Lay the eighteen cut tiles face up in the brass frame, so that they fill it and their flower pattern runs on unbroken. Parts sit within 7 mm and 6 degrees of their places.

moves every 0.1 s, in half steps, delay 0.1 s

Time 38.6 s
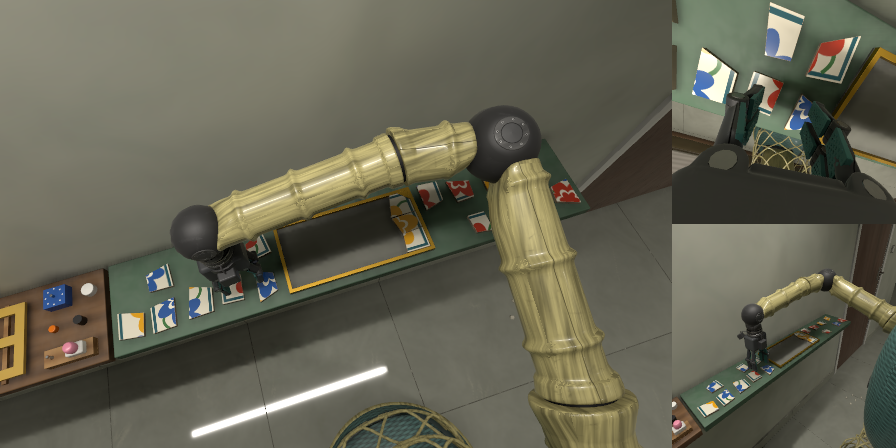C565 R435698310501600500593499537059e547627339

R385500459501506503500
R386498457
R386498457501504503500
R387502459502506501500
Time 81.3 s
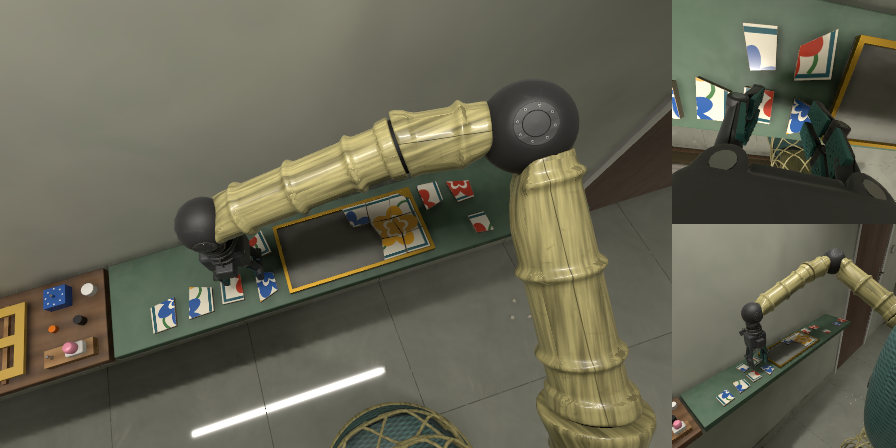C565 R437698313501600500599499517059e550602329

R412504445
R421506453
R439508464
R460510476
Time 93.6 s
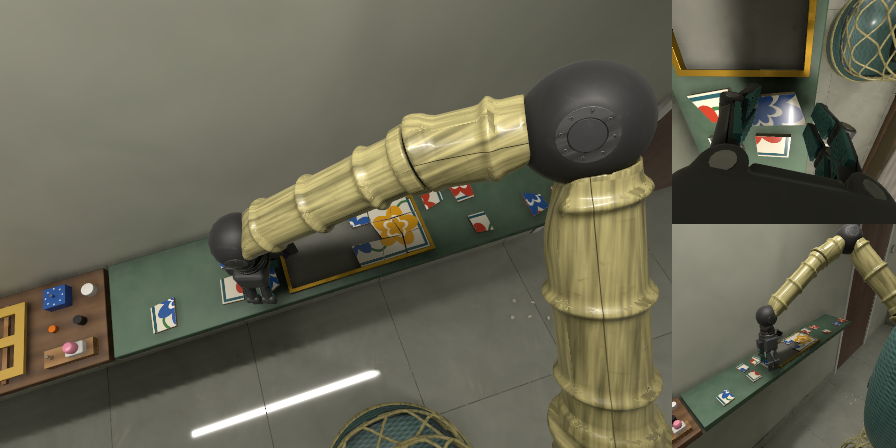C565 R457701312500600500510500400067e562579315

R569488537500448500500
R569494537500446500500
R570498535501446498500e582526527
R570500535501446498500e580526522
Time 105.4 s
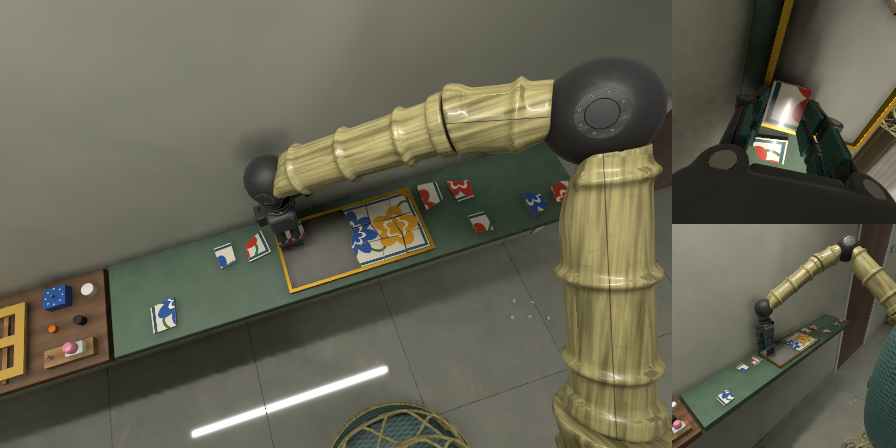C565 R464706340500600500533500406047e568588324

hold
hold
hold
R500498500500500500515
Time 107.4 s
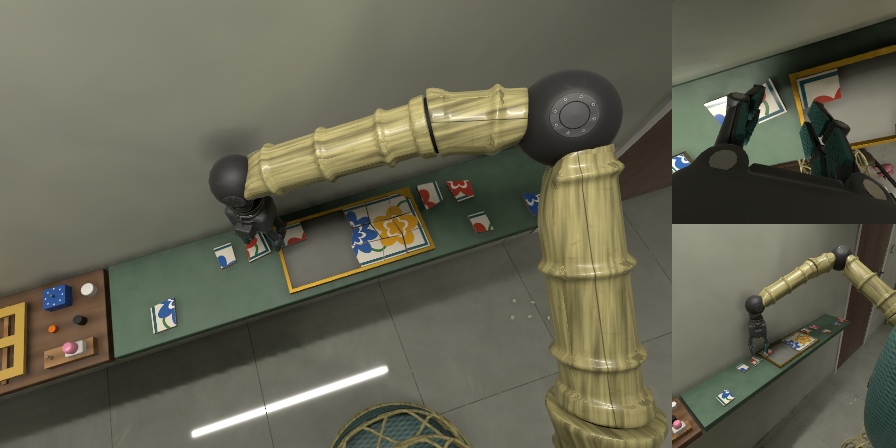C565 R451698335500600500599500486058e565600331

R480502490500448500500
R480504490500450500500
R484508492500458500500
R487512495500470500500
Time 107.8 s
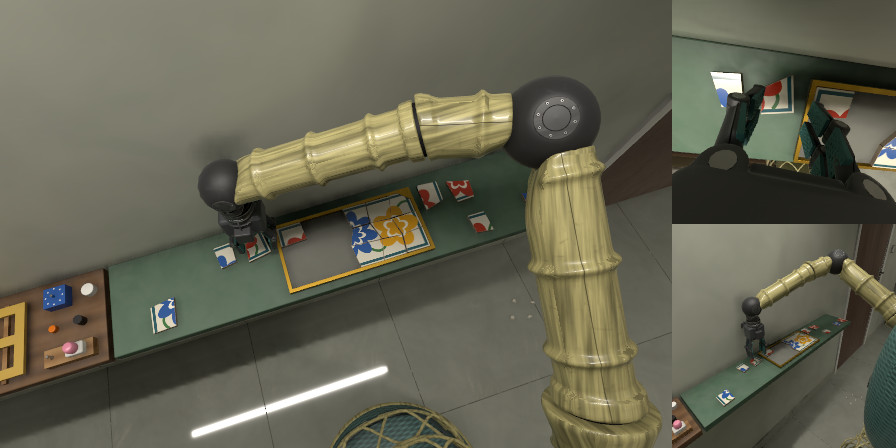C565 R447699333501600500598499522058e562605333

R491508496500484500500
R497506497500492500500
hold
hold
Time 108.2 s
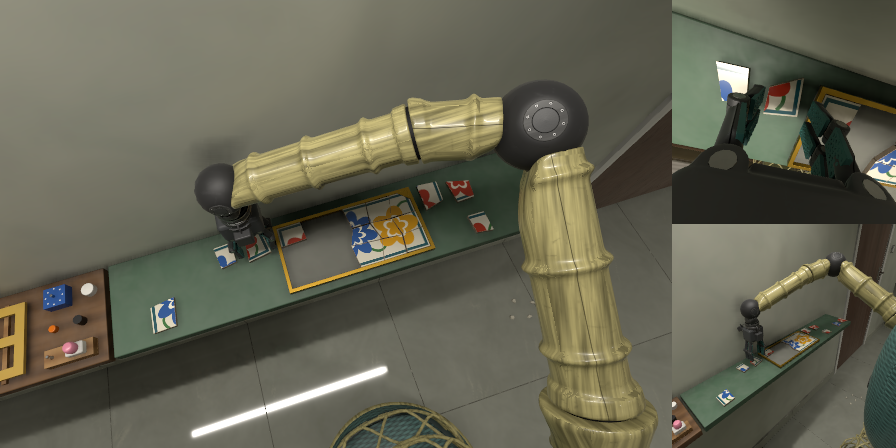C565 R446701332501600500595500530058e561606334

hold
hold
R498510499
R500520500
R500528500
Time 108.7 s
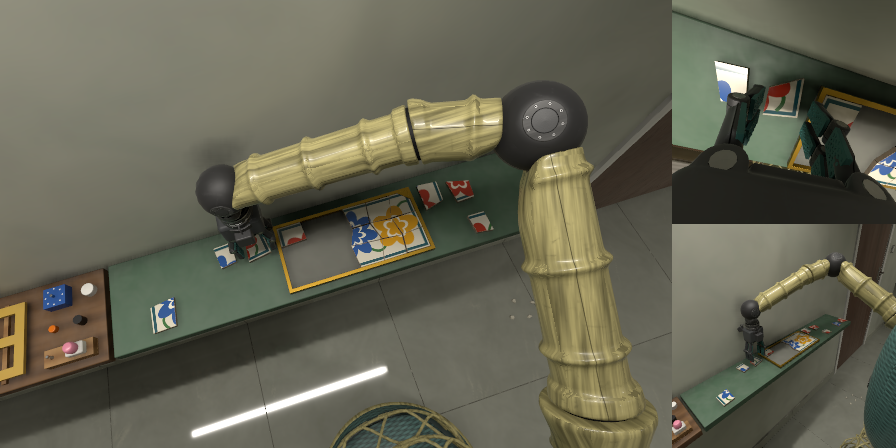C565 R446703332501600500595499530058e561608334

R500526500
R500522500
R500518500
hold
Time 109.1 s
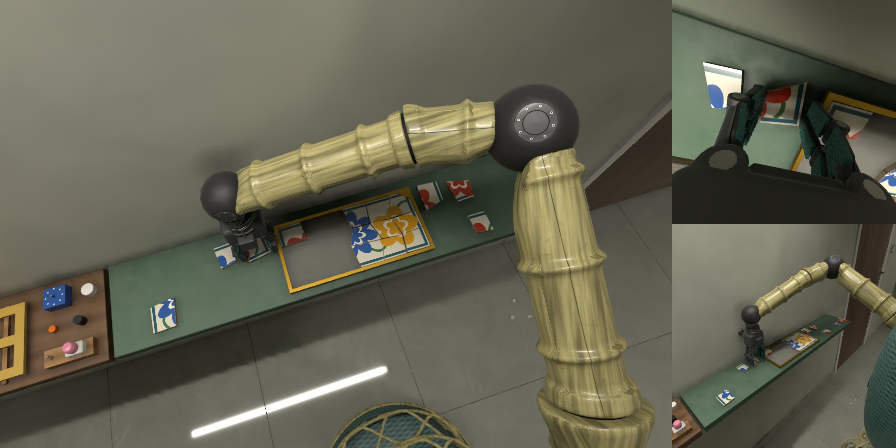C565 R446708333501600500595500530058e560610335

R498504499
R498500499500500500491
hold
hold
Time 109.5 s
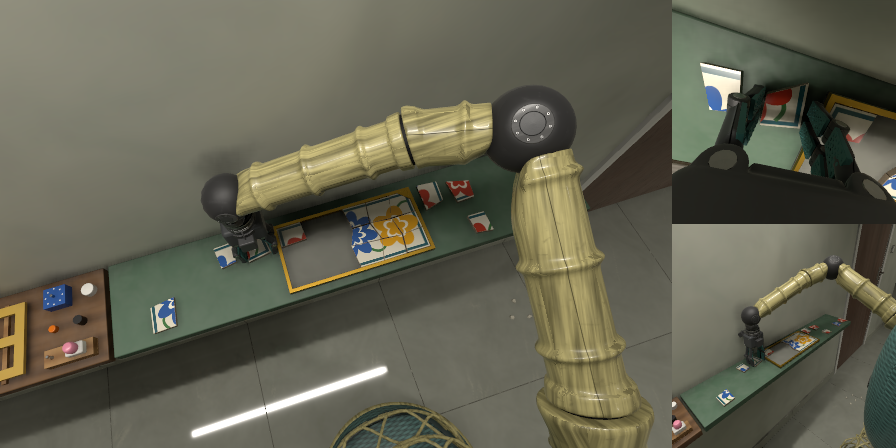C565 R446709333501600500595500530053e560610335

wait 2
R501494498500500500495
R501486498
R500476500
R500474500
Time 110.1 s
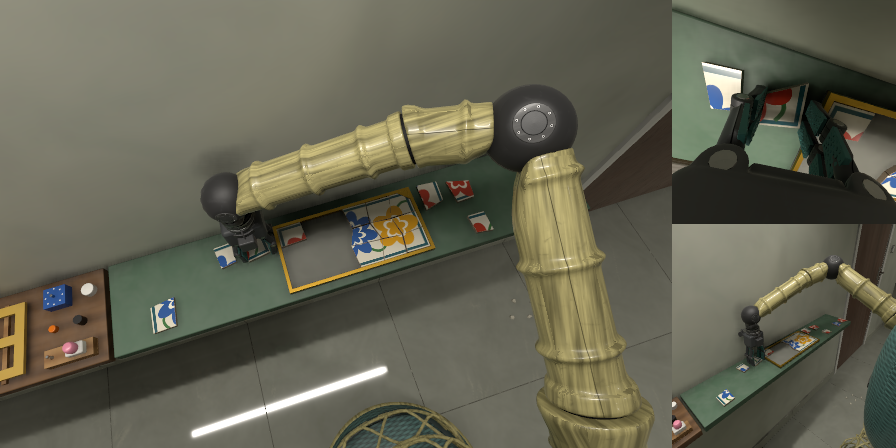C565 R446707332500600500595500530053e560609335

R500482500
hold
hold
hold
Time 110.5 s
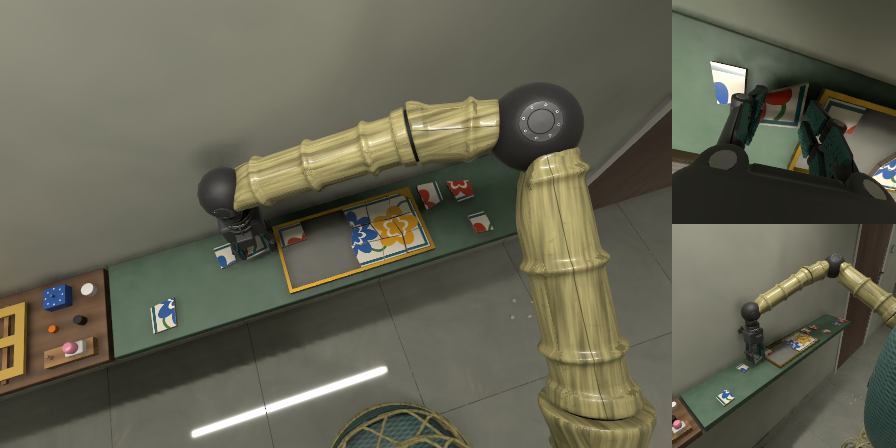C565 R446704333501600500595500530053e561608335

R501492498500504500500
R504484495500510500500
R512478490500524500500e511472487
R520480486500538500500e515464484
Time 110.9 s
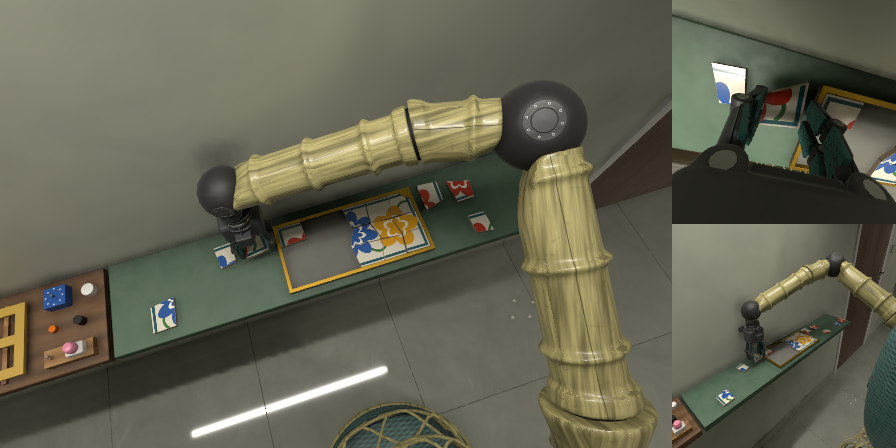C565 R447701332500600500598500521053e562605333

R525484484500548500500
R526488482500554500500
R527494480500554500500
R526496482500554500500
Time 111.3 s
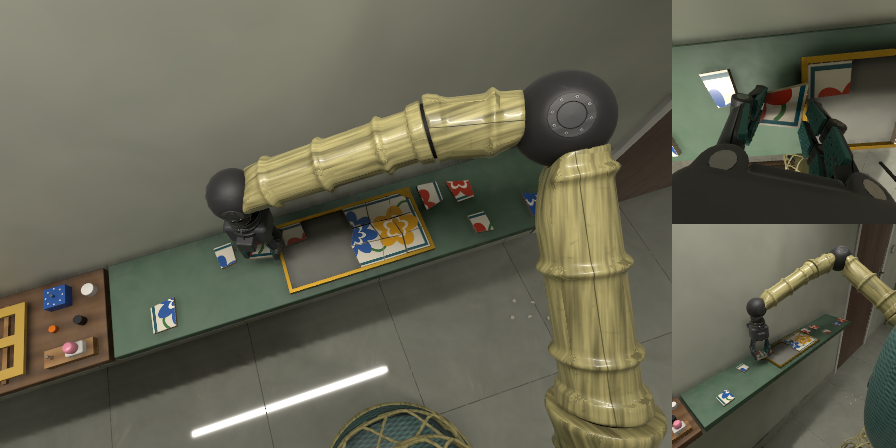C565 R452699329500600500599500488053e565599331

R528498483500554500500
R529498481500554500500
R526498482500554500500e510462474
R527500480498554499500e508462473
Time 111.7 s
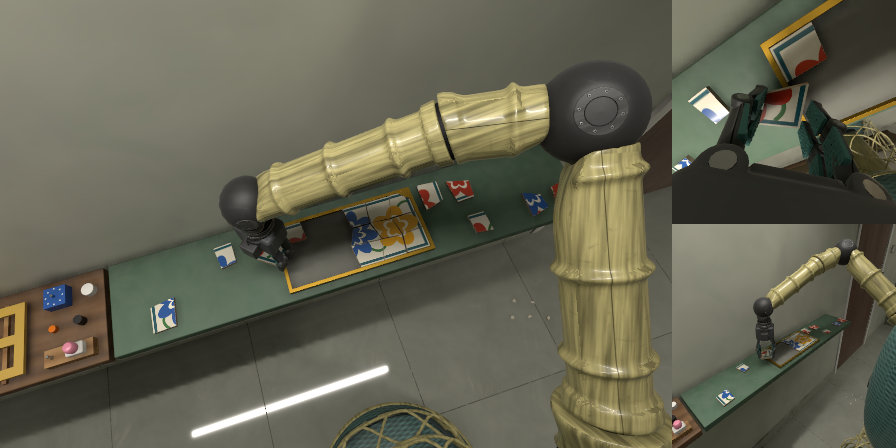C565 R459699324500600500584500445053e569590325

R526500482498554499500
R528498483500554500500
R527498480500554500500
R527500480500554500500
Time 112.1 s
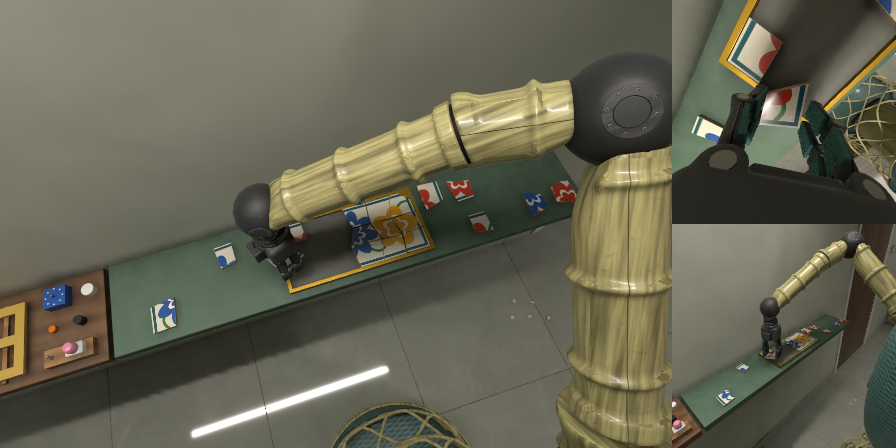C565 R465699320500600500555500417053e571582320

R526504482500552500500
R525508486500550500500
R520512486500542500500e493472474
R515514489500530500500
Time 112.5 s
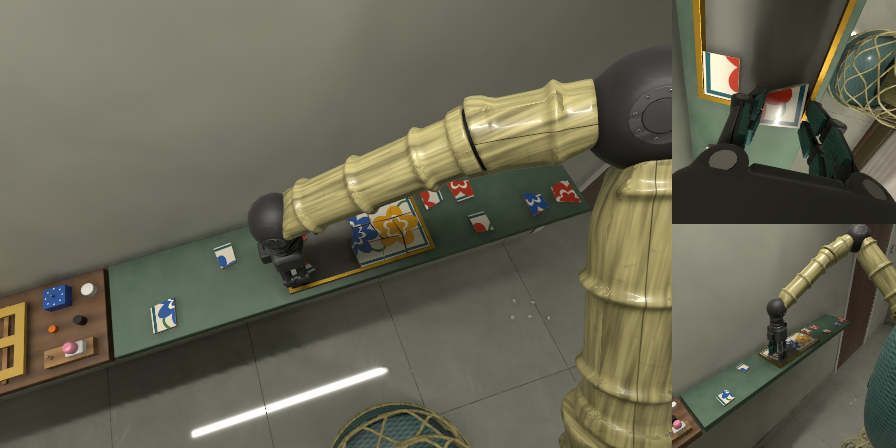C565 R470700317499600500522500402053e572576314

R507512492501516498500
R503508497498508499500
R500504500
R500502500500500500500
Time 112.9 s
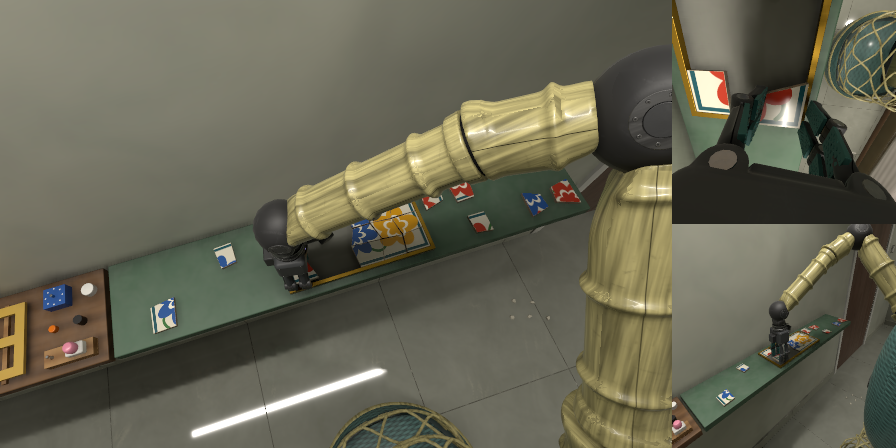C565 R471702316500600500513500401053e571575313

hold
hold
R500502500
R500508500
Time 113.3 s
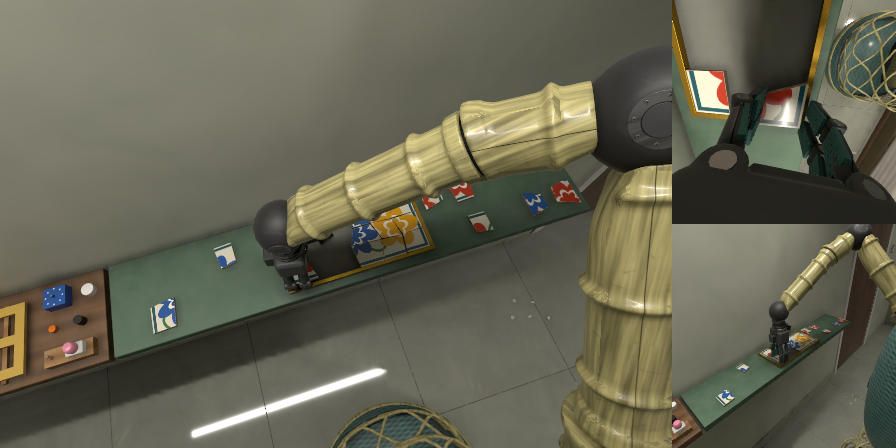C565 R471703316500600500514500401053e570575313

R500510500
R500510500
R500510500
R498508499
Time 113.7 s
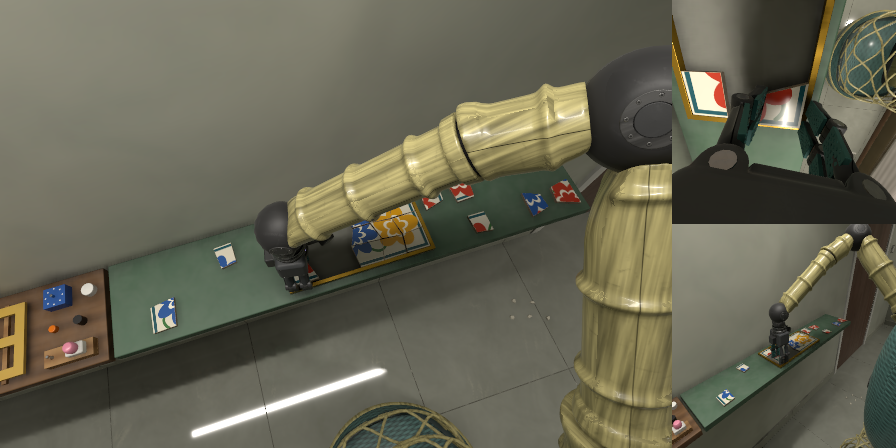C565 R471705316500600500514500401053e569576314

R499506497
R500504496
R500502496
hold
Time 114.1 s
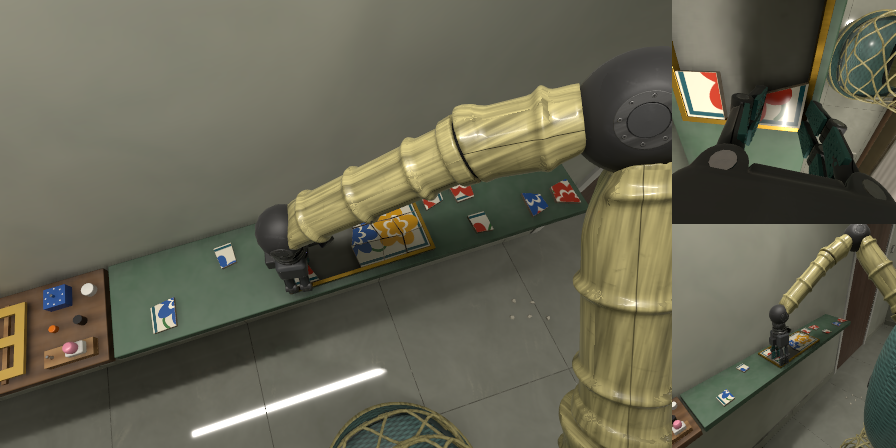C565 R471706316500600500514500401053e569576314

hold
hold
R498500499500500500514
R498500499500500500504
hold
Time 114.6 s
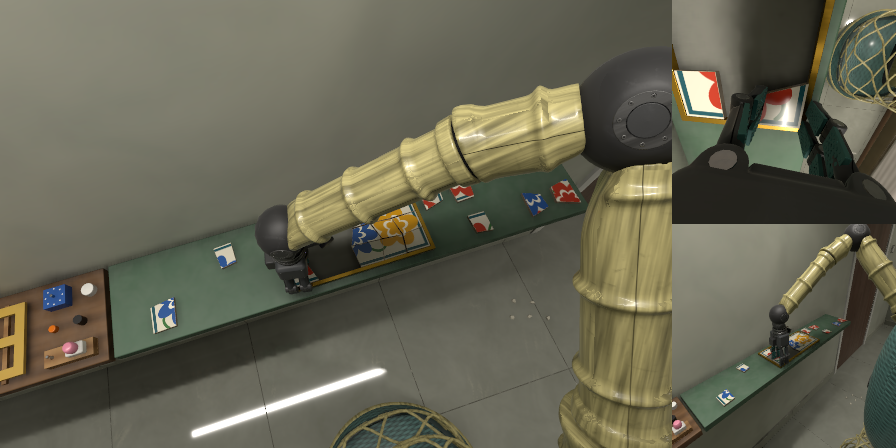C565 R471706315500600500514500401065e568576314

hold
hold
hold
R504494501500498500500
R511482504500494500500
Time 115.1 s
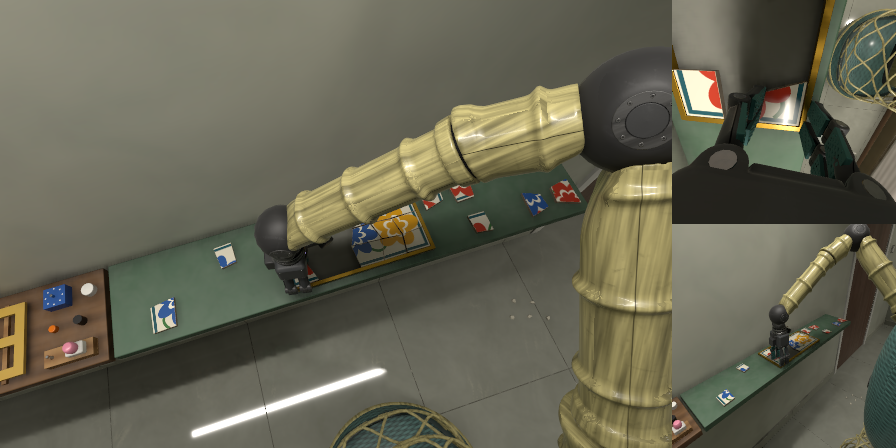C565 R471706315500600500514500401057e569576314

R532474516500484500505
R563470532500466500500e585506513
R589474548500452500500
R601478555500446500500
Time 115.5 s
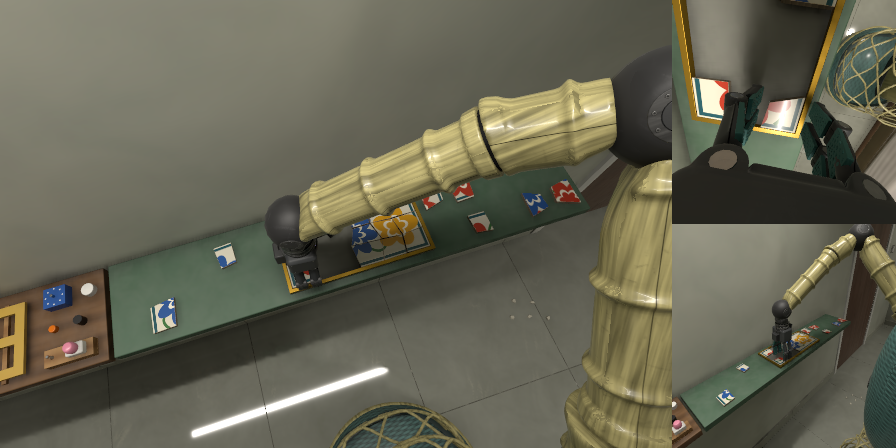C565 R480701320500600500532500405062e586578317

R605486557499444497500
R606494559501442498500e625544515
R607500557501442498500e621546507
R607500557501442498500e617550502
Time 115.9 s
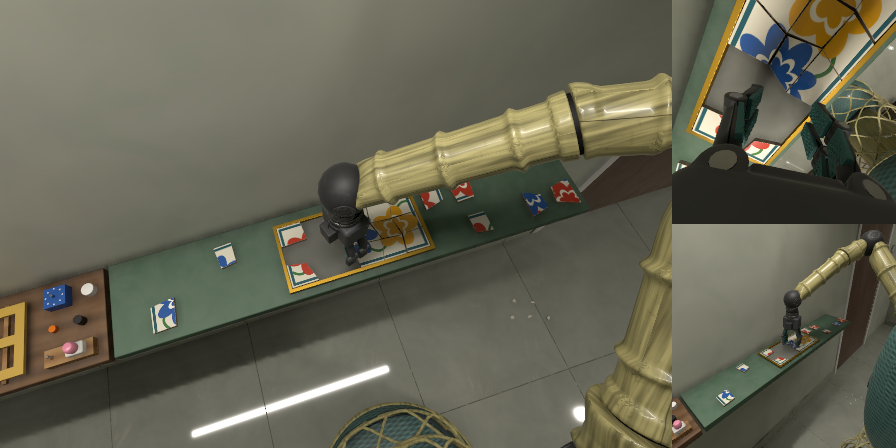C565 R503698333499600500568501427062e614587320

R606500559501442498500e615552496
R606500559501442498500
R607500557501442498500
R607502557501442498500
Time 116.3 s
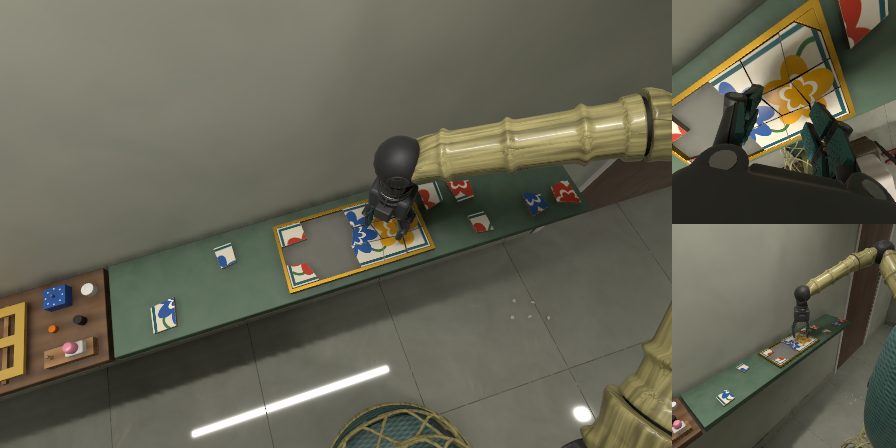C565 R526698346500600500592500462062e639600318

R604500559501444498500
R604500559501444498500
R604502559501442496500
R603504556501444496500
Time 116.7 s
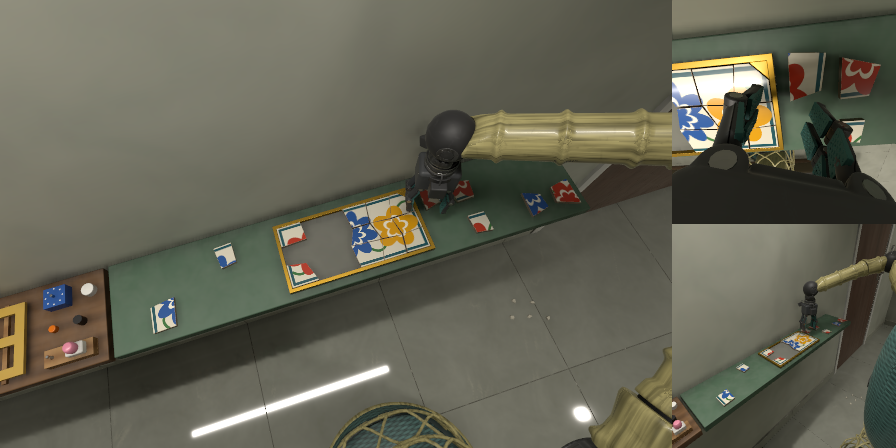C565 R548698358500600500600500503062e659613313

R589506548501452498500
R569508539501462498500
R546508526501474498500
R522506515501486498500
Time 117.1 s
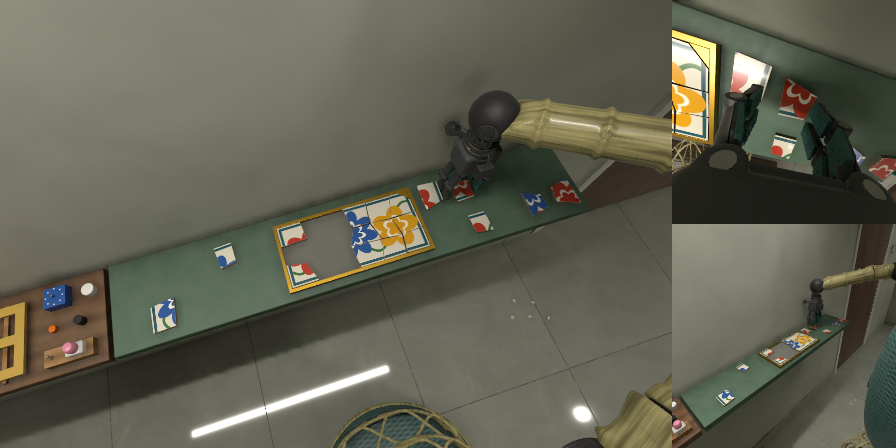C565 R566700368500600500593500536062e669621308

R507504505
hold
R498498499
hold
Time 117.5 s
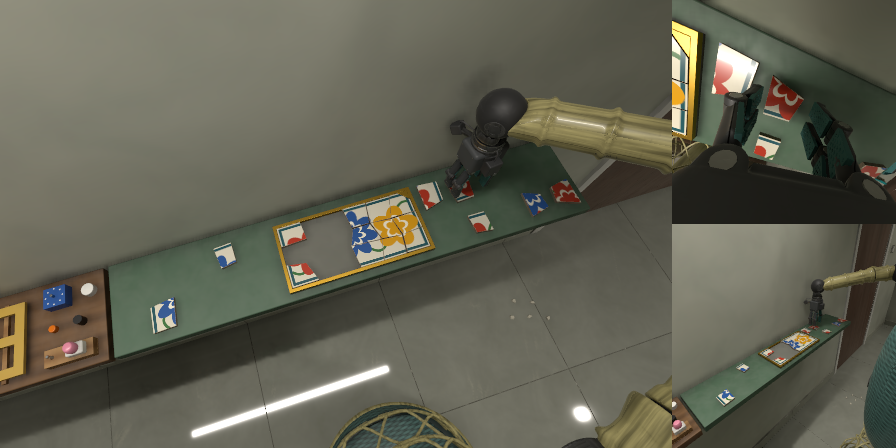C565 R568701369501600500592499539062e670622308

hold
hold
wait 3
R497510501
R498520499
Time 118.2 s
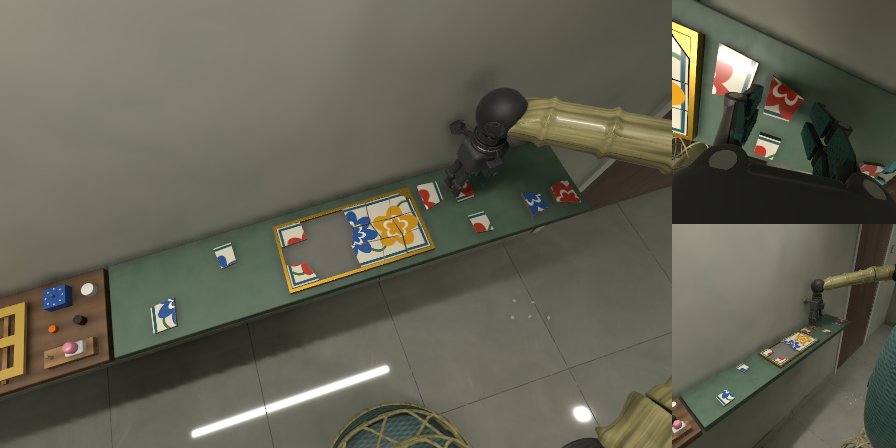C565 R568701369501600500592499539062e669622309

R498526499
R498526499
R498522499
R500518500
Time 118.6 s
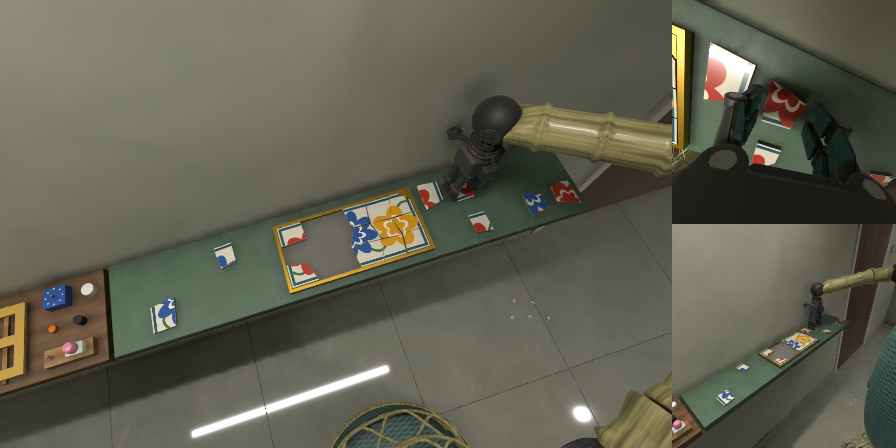C565 R567707369501600500592499539062e669623310

R500510500
hold
R498500499
R499500497500500500487
hold
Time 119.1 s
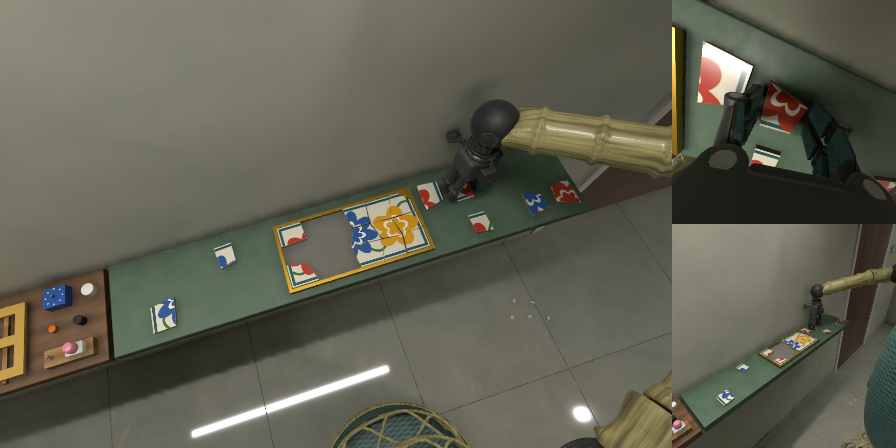C565 R567708369501600500592499539062e669624310

hold
hold
R500498500
R500492500500500500496
R498484499
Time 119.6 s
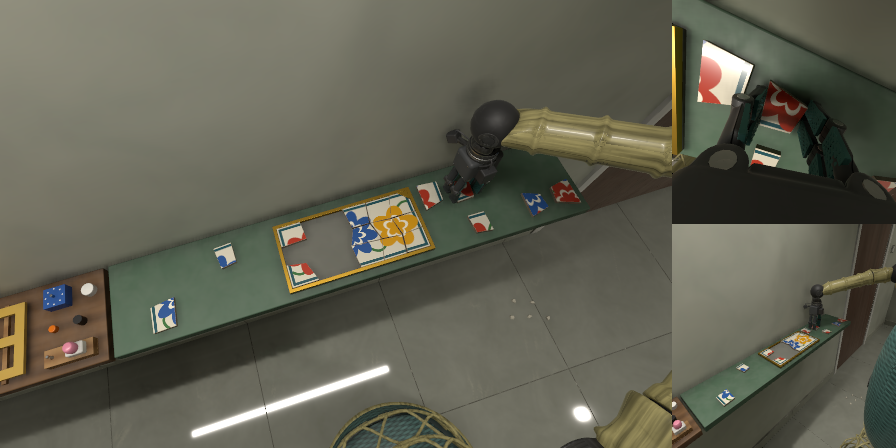C565 R568708369501600500592499539052e669624310

R498476499
R498472499
R498480499
hold
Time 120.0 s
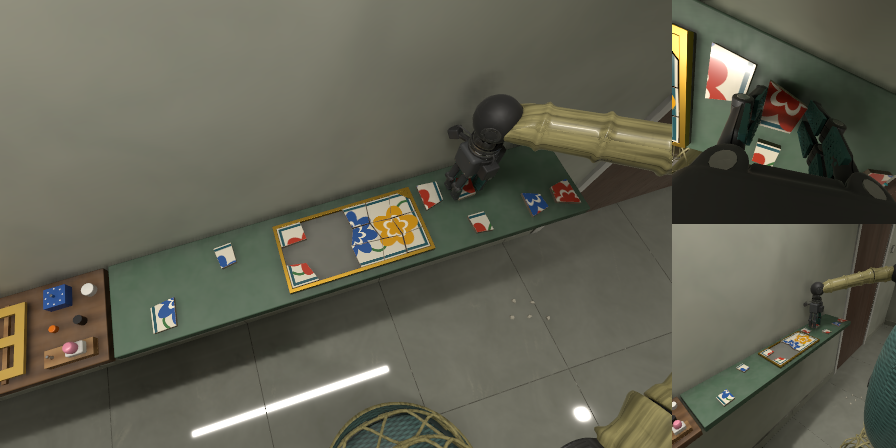C565 R568704369501600500592499539052e669622309

hold
hold
R493492495500502500500
R482486491500508500500
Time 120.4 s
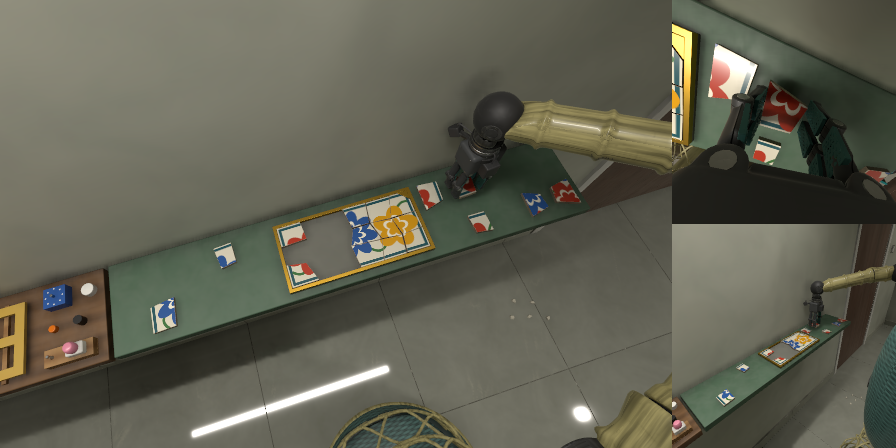C565 R567703369501600500592499539052e669622309

R452480480501522498500
R420480468500536500500
R400482460500546500500
R393488455500550500500
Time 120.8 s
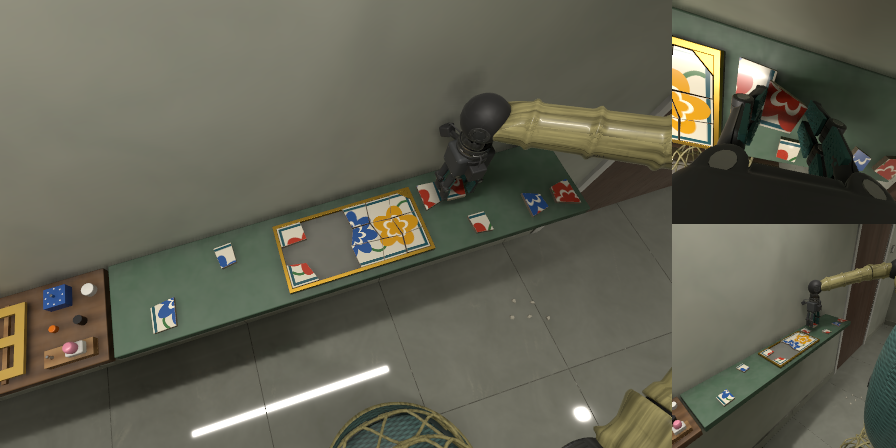C565 R555700364501600500598499520052e658613314

R391494454500552500500
R391498454499552502500
R391498455499552502500
R391498455501550503500
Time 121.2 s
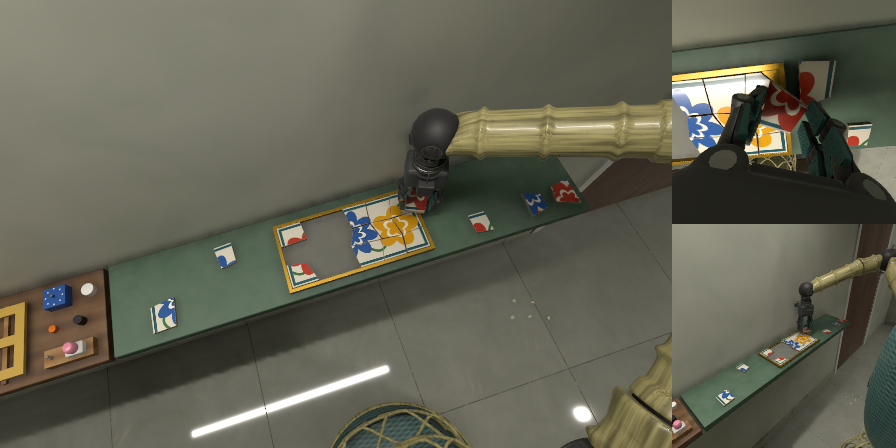C565 R532699355502600500598498482052e638601320

R391498455501550503500
R391498455499552502500
R390498456499552502500
R390500456499552502500
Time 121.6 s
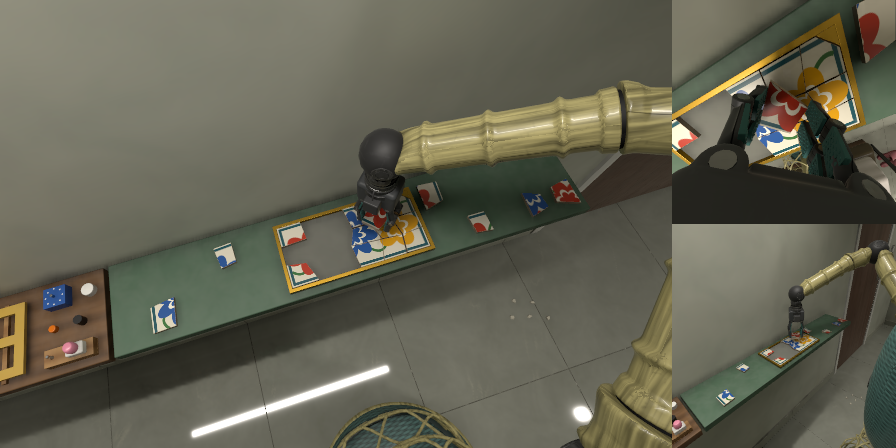C565 R509698345501600500584499446052e614591323

R391500455501552503500e383458494
R391498455501550503500e381460487
R392500457499550502500e383468486
R400508460499548502500
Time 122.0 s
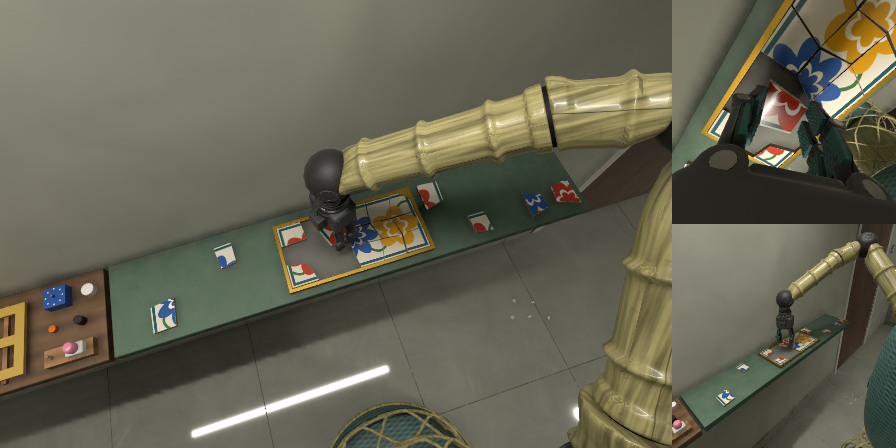C565 R486699335501600500559500419052e588583321

R418514469501540503500
R439514475501528503500
R464510487499516502500
R485508494499508502500
